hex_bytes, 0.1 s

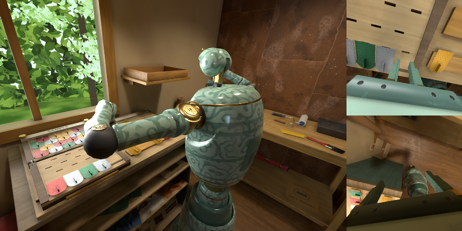R 344 326 1224, -1 100 0, 97 1 -24, 110. L -276 474 630, 3 100 -4, 69 1 72, 24. Base. Camera 567, 2 40 92, 100 -6 0

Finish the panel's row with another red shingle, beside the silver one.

8008008008008008000008B18E67F980280C801C85800800800
